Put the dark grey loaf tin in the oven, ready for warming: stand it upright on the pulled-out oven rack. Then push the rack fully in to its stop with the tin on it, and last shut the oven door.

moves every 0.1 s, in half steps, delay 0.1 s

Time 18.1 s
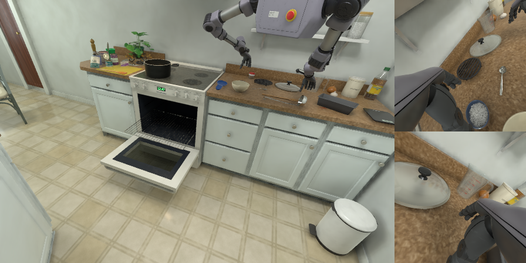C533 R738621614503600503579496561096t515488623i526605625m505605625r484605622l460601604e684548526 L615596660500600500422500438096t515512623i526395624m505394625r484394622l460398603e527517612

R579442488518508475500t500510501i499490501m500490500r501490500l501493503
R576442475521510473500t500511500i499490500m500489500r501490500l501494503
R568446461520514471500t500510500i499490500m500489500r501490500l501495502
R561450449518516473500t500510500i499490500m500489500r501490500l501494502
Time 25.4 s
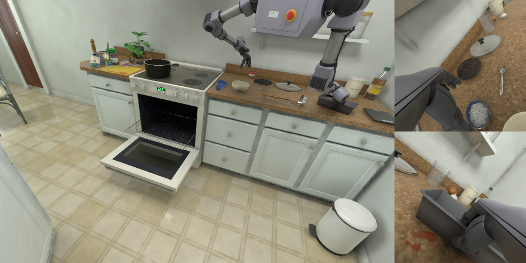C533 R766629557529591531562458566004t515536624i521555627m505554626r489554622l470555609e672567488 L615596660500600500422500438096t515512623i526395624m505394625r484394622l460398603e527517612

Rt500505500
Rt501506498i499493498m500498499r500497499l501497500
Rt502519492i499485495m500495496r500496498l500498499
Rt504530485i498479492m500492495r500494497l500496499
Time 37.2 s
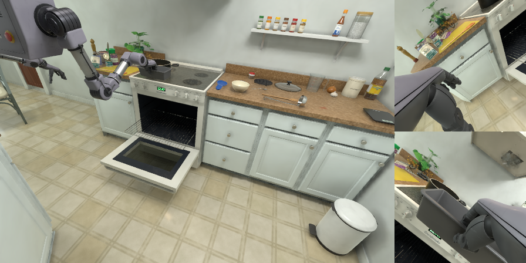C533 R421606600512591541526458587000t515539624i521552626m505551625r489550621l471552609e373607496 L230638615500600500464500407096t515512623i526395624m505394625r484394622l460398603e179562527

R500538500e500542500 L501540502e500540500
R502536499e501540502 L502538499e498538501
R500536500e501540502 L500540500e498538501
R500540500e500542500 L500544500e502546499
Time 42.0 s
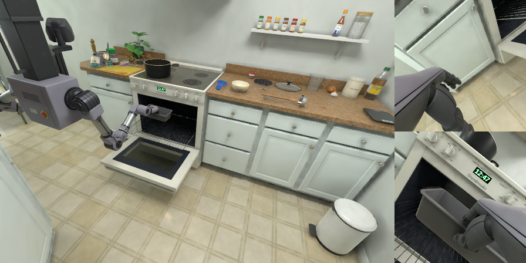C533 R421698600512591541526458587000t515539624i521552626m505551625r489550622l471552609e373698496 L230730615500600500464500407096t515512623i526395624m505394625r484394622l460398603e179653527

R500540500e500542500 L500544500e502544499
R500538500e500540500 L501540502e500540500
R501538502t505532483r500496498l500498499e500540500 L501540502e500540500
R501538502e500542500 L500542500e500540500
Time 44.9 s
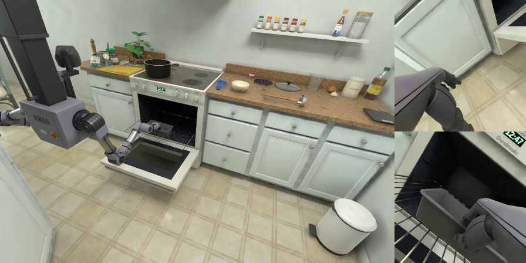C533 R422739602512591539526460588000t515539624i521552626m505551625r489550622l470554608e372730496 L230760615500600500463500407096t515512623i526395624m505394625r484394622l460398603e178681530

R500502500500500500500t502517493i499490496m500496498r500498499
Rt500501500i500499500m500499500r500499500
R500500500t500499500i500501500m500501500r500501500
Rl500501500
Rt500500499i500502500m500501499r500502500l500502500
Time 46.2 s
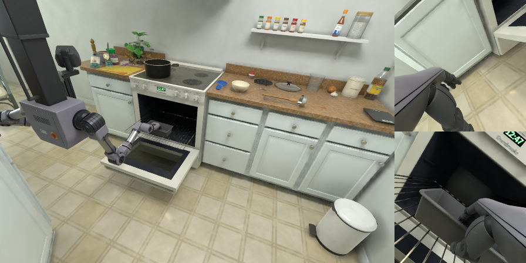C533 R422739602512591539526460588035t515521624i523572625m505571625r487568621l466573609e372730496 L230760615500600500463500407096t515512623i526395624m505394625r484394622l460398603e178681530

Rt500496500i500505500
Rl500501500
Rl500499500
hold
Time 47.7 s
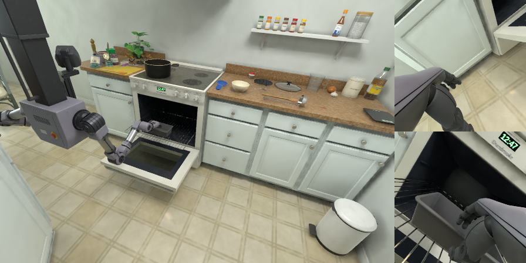C533 R422731601513591539529458586047t515515624i523578625m505578625r486578621l465579609e371730497 L230760615500600500463500407096t515512623i526395624m505394625r484394622l460398603e178681529

R475458443494510501500
R468490419490506503500
R463514403489502504500
R461522397487500506500
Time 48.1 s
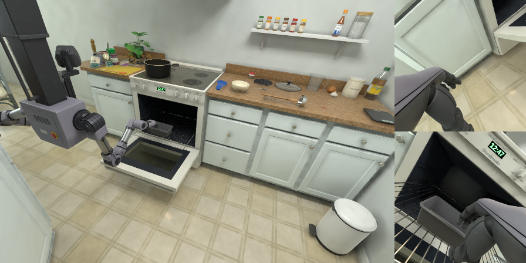C533 R415727585514593534535464587047t515515624i523578625m505578625r486578621l465579609e364732489 L230759615500600500463500407096t515512623i526395624m505394625r484394622l460398603e178680530

R463534403487498506500
R467554417489498504500
R475578438490500503500
R486596464495500503500
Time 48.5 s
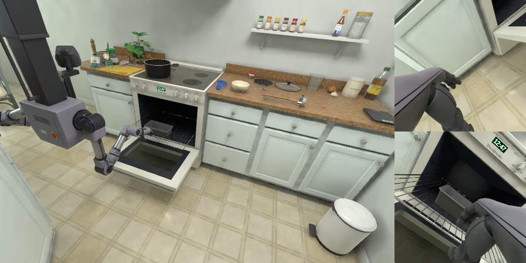C533 R408738567511596526535472589047t515515624i523578625m505578625r486578621l465579609e357733471 L230760615500600500463500407096t515512623i526395624m505394625r484394622l460398603e178680530

R498592492
R504570511
R509542527
R513518537
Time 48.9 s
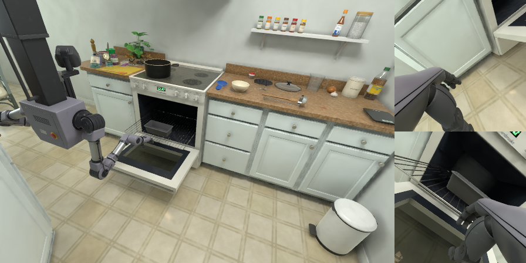C533 R408753568510596526535473589047t515515624i523578625m505578625r486578621l465579609e356732466 L230760615500600500463500407096t515512623i526395624m505394625r484394622l460398603e178681529

R519504547
R523500554
R528500570m500504501
R535498589m500505501
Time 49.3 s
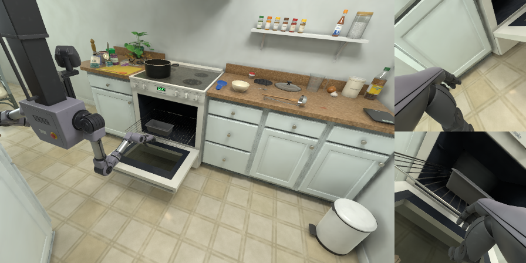C533 R413754578510596526535472589045t515515624i523578625m505573624r486578621l465579609e360733477 L230760614500600500463500407096t515512623i526395624m505394625r484394622l460398603e178681529

R540498602m500506501
R541498604m500507501
R539498600m500508501
R540496597m500508501
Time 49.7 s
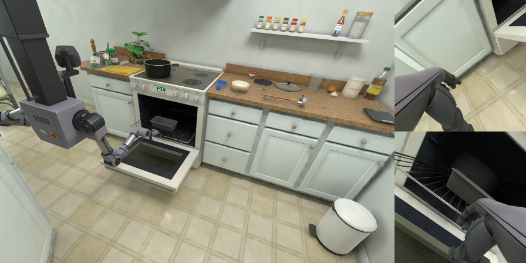C533 R421754600510596525535473590046t515515624i523578625m505575625r486578621l465579609e368730498 L230760615500600500463500407096t515512623i526395624m505394625r484394622l460398603e178681529

R540496597
R539496600m500507501
R538496598m500507501
R539496600
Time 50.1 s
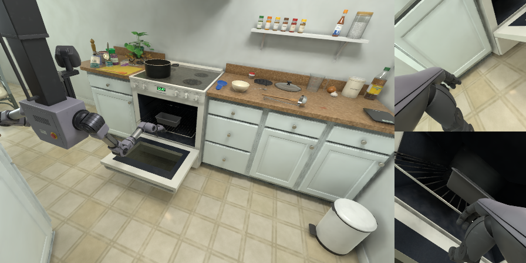C533 R429754621510596525535473590047t515515624i523578625m505577625r486578621l465579609e376721518 L230760614500600500463500407096t515512623i526395624m505394625r484394622l460398603e178681529

R536496590
R530498577
R521498555
R514498536
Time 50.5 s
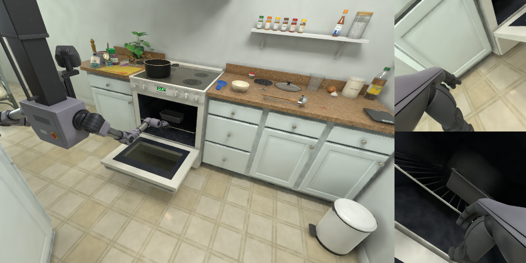C533 R436754637510596525535473589048t515515624i523578625m505579626r486578621l465579609e382708534 L230760615500600500463500407096t515512623i526395624m505394625r484394622l460398603e178681529

R510500524
R508500521
R508500516m500504500
hold
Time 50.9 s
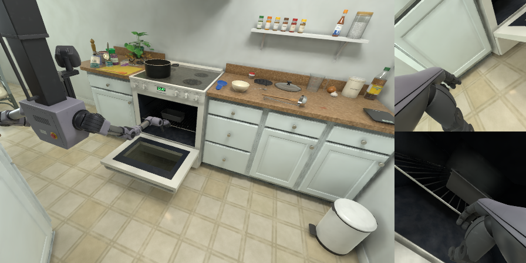C533 R437754641510596526535472589046t515515624i523578625m505575625r486578621l465579609e384703538 L230760614500600500463500407096t515512623i526395624m505394625r484394622l460398603e178681529

hold
Rm500509501
Rm500510501
R499504494m500511501
R489508469
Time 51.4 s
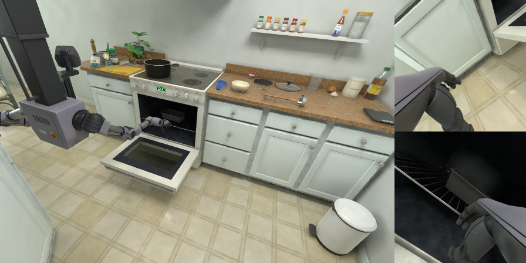C533 R437754641510596526535472589046t515515624i523578625m505575625r486578621l465579609e384704537 L230760614500600500463500407096t515512623i526395624m505394625r484394622l460398603e178681529

R478514441497500502500m500509501
R465524411494500501500m500499500
R459528396494500501500m500494500
R457528393495500503500m500493499
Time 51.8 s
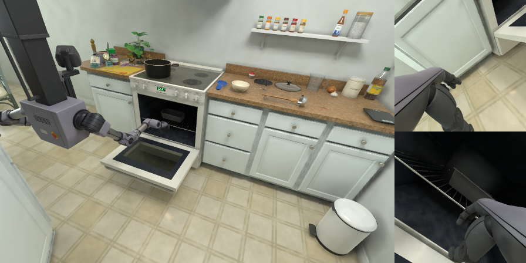C533 R432757627510596524536474590050t515515624i523578625m505584626r486578621l465579609e377719521 L230760615500600500463500407096t515512623i526395624m505394625r484394622l460398603e178680530

R459524396
R461524400497498502500m500498500
R461524397495498503500
R459526394495500503500
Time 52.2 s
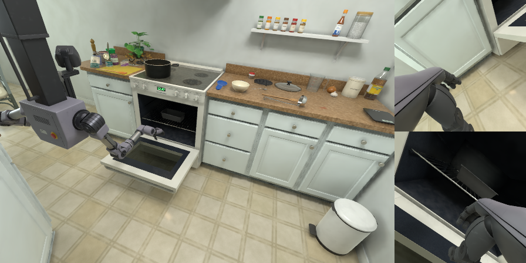C533 R423762605509597523535476590048t515515624i523578625m505578625r486578621l465579609e369729501 L230760615500600500463500407096t515512623i526395624m505394625r484394622l460398603e178680530

R458526395495500503500
R459526396495500503500
R459524396
R459524396496500500500
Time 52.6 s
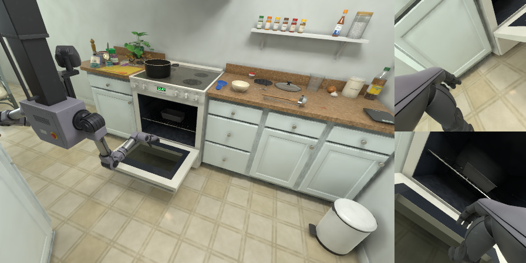C533 R415767583508598520536479591048t515515624i523578625m505578625r486578621l465579609e361733480 L230760615500600500463500407096t515512623i526395624m505394625r484394622l460398603e178680530

R459524396494500501500
R460524398495500503500
R461522400
R462522399497500502500
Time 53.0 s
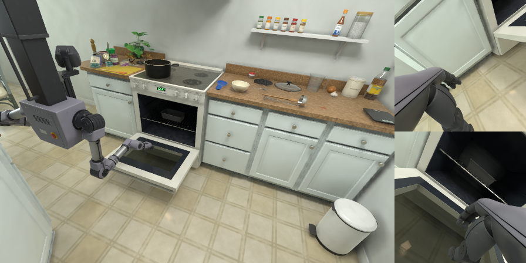C533 R406772561507598517536482591047t515515624i523578625m505578625r486578621l465579609e352731458 L230760615500600500463500407096t515512623i526395624m505394625r484394622l460398603e178680530

R462524399495500503500
R460524398
R461524400497498502500
R460524398495500503500
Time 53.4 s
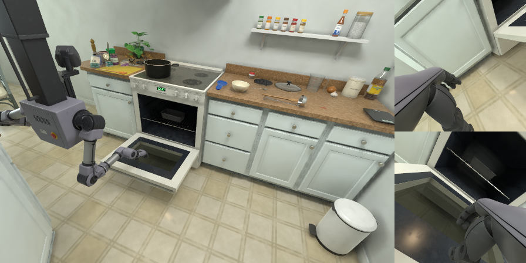C533 R397776539506599515536484592047t515515624i523578625m505578625r486578621l465579609e345722438 L230760615500600500463500407096t515512623i526395624m505394625r484394622l460398603e178680530

R461522400497500502500
R459522401497500502500
R461524400496500500500
R461524400496500500500
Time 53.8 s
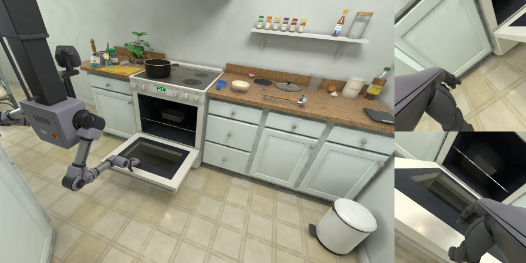C533 R389781517505599512536487592047t515515624i523578625m505578625r486578621l465579609e338709422 L230760615500600500463500407096t515512623i526395624m505394625r484394622l460398603e178680530

R461524400497500502500
R461524400497500502500
R466520413497500502500
R472514435
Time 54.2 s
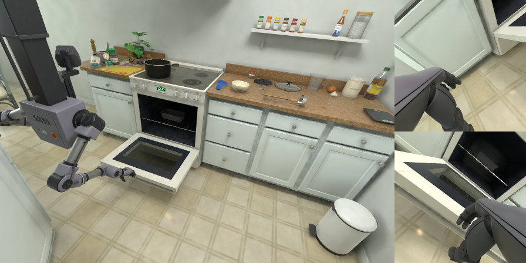C533 R380786495504599509537490593047t515515624i523578625m505578625r486578621l465579609e334695411 L230760615500600500463500407096t515512623i526395624m505394625r484394622l460398603e178680530

R483508461498500501500
R493504485
hold
hold
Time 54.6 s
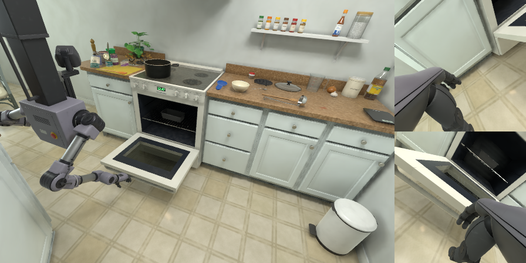C533 R377788488503600508537491593047t515515624i523578625m505578625r486578621l465579609e333692409 L230760615500600500463500407096t515512623i526395624m505394625r484394622l460398603e178681530

hold
Rt505503501i500504500m500501500
Rt530518499i502520499m500511502r500505501l500501500
Rt550540486i504541491m500536501r498520501l498508498
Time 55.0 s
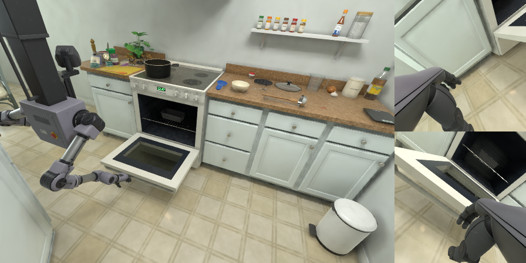C533 R377788488503600508537491593048t524520625i524584625m505581626r486579622l465579609e333692409 L230760615500600500463500407096t515512623i526395624m505394625r484394622l460398603e178681529

Rt547559468i506552478m500557489r496543494l495523492
Rt518566456i504540477m500559476r495555480l493533485
Rt489552463i503523482r496543477l493531482
Rt483529480i501511490l496520485
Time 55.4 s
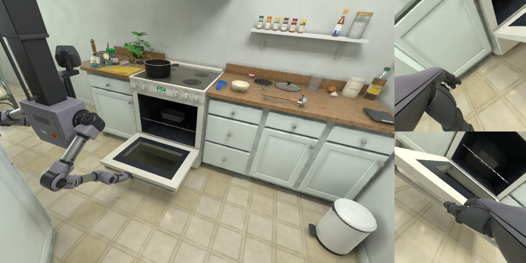C533 R377788488503600508537491593035t568592582i530638602m505647608r481636606l458612596e333692409 L230760615500600500463500407096t515512623i526395624m505394625r484394622l460398603e178681529

Rt489510493m500506494r499509491l498509491
Rt495503498l499504495
R499516498502500499500i500501499
R499540494503500498500t499501500
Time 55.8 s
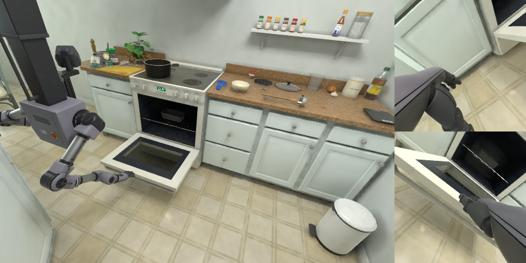C533 R377789488504600509537491593030t555603574i530643597m505653602r480645598l456621586e333692409 L230760615500600500463500407096t515512623i526395624m505394625r484394622l460398603e178681529

R498568492508500498500
R496592489511500496500
R496608493515500493500
R499608503516500492500
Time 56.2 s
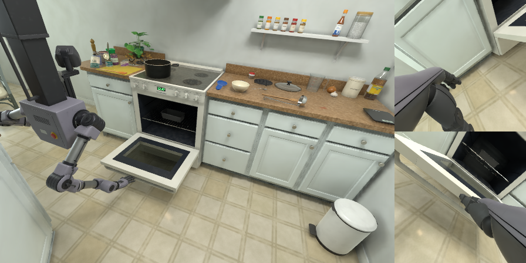C533 R377807486507598517536482591030t556604575i530643597m505653602r480645598l456622586e336702415 L230760615500600500463500407096t515512623i526395624m505394625r484394622l460398603e178681530

R505610516519500493500
R511606526519500493500t501500500
R513596529519500493500
R510572529515500493500t501500500
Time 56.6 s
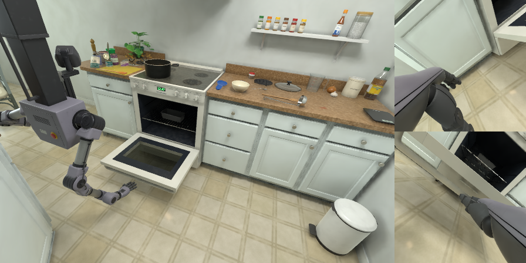C533 R379829492512594532535466587030t557603575i530643597m505653602r480645598l456622586e343719434 L230760615500600500463500407096t515512623i526395624m505394625r484394622l460398603e178681529

R508556525511500496500t499500500
R508552525510500497500
R517542539506500499500t499500500
R524532560503500498500
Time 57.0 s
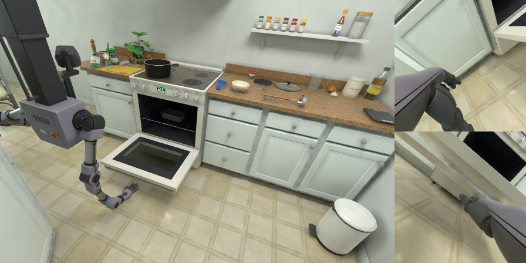C533 R381840499515591540533458584030t556604575i530643597m505653602r480645598l456622586e351730455 L230760615500600500463500407096t515512623i526395624m505394625r484394622l460398603e178681529

R529518571
R528506570
R520492549
R511478526
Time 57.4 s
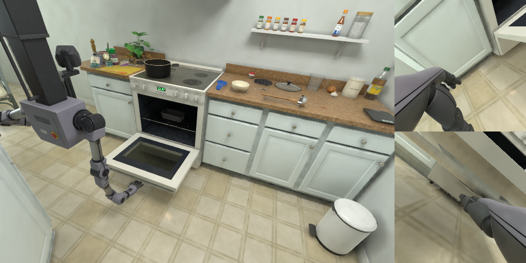C533 R387841514516590540533457584030t555604575i530643597m505653602r480645598l456622586e355732465 L230759615500600500463500407096t515512623i526395624m505394625r484394622l460398603e178681529

R503468505
R498464497
R500454500m500502498
R502440503m500502497
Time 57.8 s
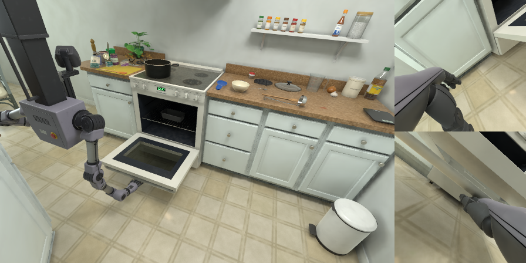C533 R387835513514592538534460585027t555604575i530642598m505649607r480643599l456622586e350729452 L230760614500600500463500407096t515512623i526395624m505394625r484394622l460398603e178680530

R503418505m500503496
R505394509m500504495r500502497
R509380515510500494500m500507492
R513376525515500493500i500502498m500508491r500503496
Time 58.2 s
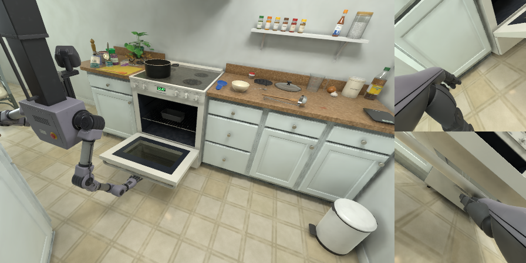C533 R387817513515591538534459585026t555604575i530643598m505647609r480642600l456622586e343720435 L229760614500600500463500407096t515512623i526395624m505394625r484394622l460398603e178680530

R515378533516498492500i500501498m500509490
R519378540517498490500
R523380547515500491500i500499500m500510489
R524382551515500493500i500501499m500509489
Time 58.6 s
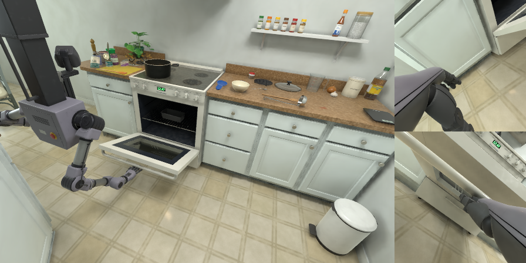C533 R389794518518587546532450581028t555604575i530642598m505651605r480644598l456622586e340713426 L229760614500600500463500407096t515512623i526395624m505394625r484394622l460398603e178680530

R525382557515500493500i500501500m500508489
R527386561512500493500i500501499m500504494r500503497
R528388562510498494500i500501498m500503495
R528388562i500500499m500507489r499505494
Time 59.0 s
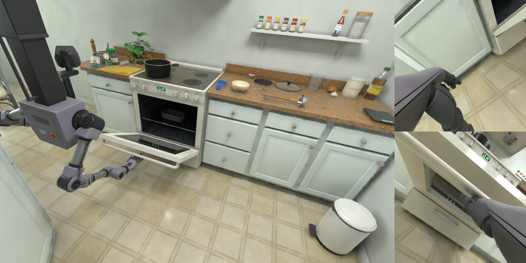C533 R392772527520582553531443576029t555604575i530640600m505653602r480644598l456622586e339711423 L229760614500600500463500407096t515512623i526395624m505394625r484394622l460398603e178681530

R530390566504498495500m500503494
R531390570i500504496m500506489
R532394572m500503494
R531398575i500504495m500505490
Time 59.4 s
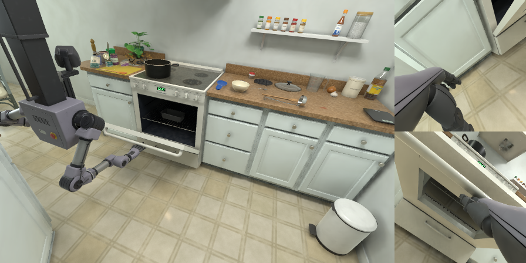C533 R397752540521581555530441575030t555604575i530643598m505655600r480645598l456622586e340714427 L230760614500600500463500407096t515512623i526395624m505394625r484394622l460398603e178681529

R533398578m500502494
R535400582m500504491
R535398582499500498500i500500501m500508487r500499501
R534402580496500500500i500499502m500510485r500498503
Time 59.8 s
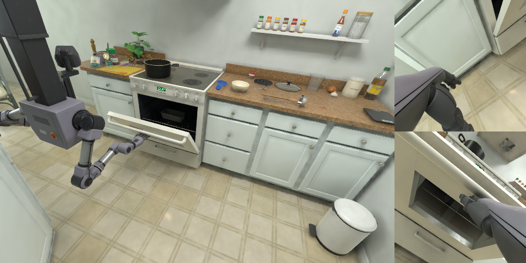C533 R403734555520582553530443576029t555604575i531645595m505650603r480647594l456622586e347725444 L230760614500600500463500407096t515512623i526395624m505394625r484394622l460398603e178681529

R534404580489500502500i500498502m500511484r500498503
R537402581481500504500i500499501m500510488r500498502
R537402585478500506500m500512484
R538408587479500508500m500507491
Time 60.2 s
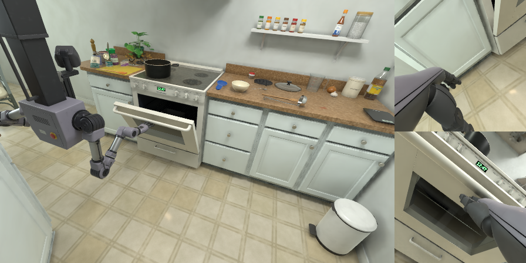C533 R409717571516590541533456584031t555604575i530644596m505655598r480644598l456622586e360733478 L229760614500600500463500407096t515512623i526395624m505394625r484394622l460398603e178681529

R536418583479500508500
R534430575483500506500m500504494
R531442568486500504500
R528454558492500502500m500505494
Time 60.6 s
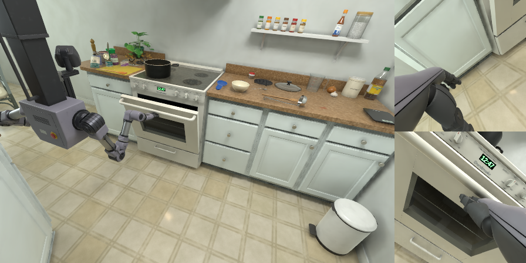C533 R415705586510596526535472590031t555604575i530644596m505654600r480644597l456622586e373726510 L230760614500600500463500407096t515512623i526395624m505394625r484394622l460398603e178681529

R525462553496502500500
R525466553497502499500
R524470556497502502500m500504494
R525472557498500501500m500503495
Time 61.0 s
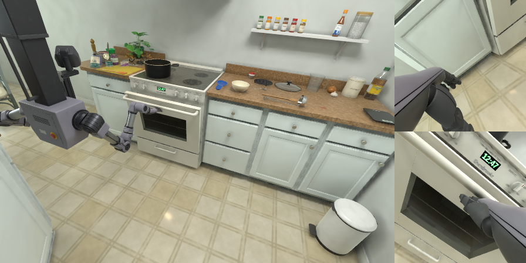C533 R420699597508598520536479591031t555604575i530644596m505655600r480644597l456622586e378717523 L229760614500600500463500407096t515512623i526395624m505394625r484394622l460398603e178681529

R525474553498500501500
R520478544498500501500m500504495
R510490524m500502499
Rm500497504
